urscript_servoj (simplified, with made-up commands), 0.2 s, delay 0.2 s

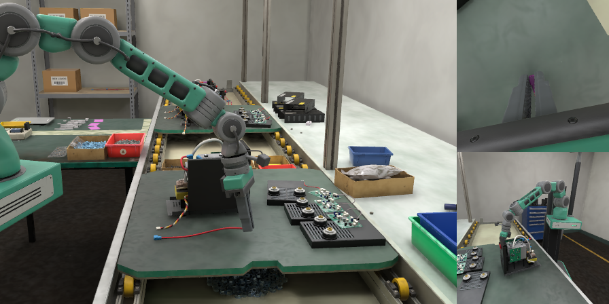R joints 56 33 51 46 9 40 30, 355 -518 141, 0 -21 -98, -100 4 0, 8. Torso joints 582. Camera -778 -740 646, 94 23 -26, 24 -97 1
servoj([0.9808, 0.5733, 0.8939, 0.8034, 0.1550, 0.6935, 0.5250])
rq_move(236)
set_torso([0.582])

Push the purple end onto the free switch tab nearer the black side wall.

servoj([0.9212, 0.2970, 0.9071, 0.9723, 0.1361, 0.7878, 0.4237])
rq_move(254)
